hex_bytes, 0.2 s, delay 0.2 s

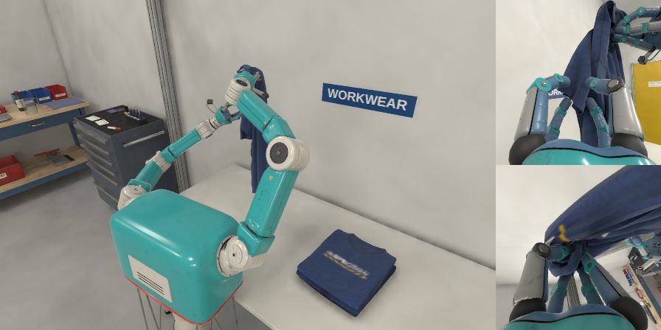R -11 263 1177, 15 1 99, -93 33 14, 7, tips 0 -19 120, 10 0 129, 0 1 126, -6 0 122. L -46 396 1275, 81 -57 -12, -51 -58 -64, 36, tips 0 24 123, 25 0 123, 0 -25 123, -25 0 123. Base. Camera 1014, -2 48 88, 100 4 0

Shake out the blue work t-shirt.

800800800800800800FFF800800800800800800800800800800800800800800800800800800D5D8007D98007DC800801800823801824800801800800800
